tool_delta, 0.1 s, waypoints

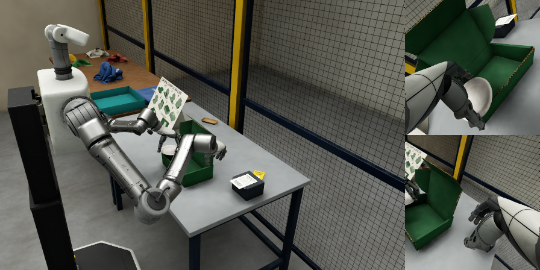R 56 840 1319, -10 95 29, 61 -18 77, 43, tips 14 21 134, 25 80 135, 6 80 135, -12 81 132. L -159 951 1583, 3 100 2, -98 3 -22, 104, tips 9 11 132, 25 -110 136, 6 -112 135, -11 -108 131. Base. Camera 1063, 1 48 88, 100 -2 0

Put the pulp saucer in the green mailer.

R501501500500500500499t500500500i500500500m500500500 L513479504501501499487t500496501i500498499m500500500r500499500 B500500500
